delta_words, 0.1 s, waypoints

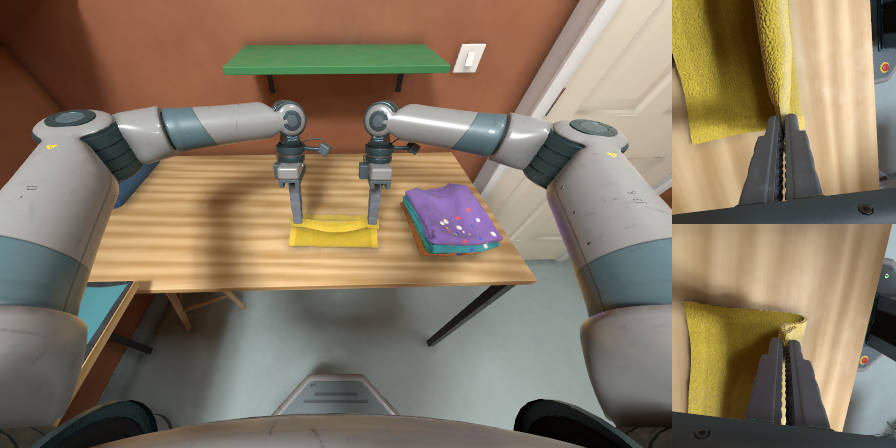R 103 470 428, 0 96 -29, -1 -29 -96, 5. L -108 471 432, 0 96 -29, -1 -29 -96, 4. Base. Head 0 49. Camera 556, 0 75 66, 100 0 0

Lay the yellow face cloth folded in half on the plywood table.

R right 1 down 46 away 52 tipnear 16 open 1 L right 1 down 46 away 54 tipnear 16 cw 1 close 4 B500500500 E499500
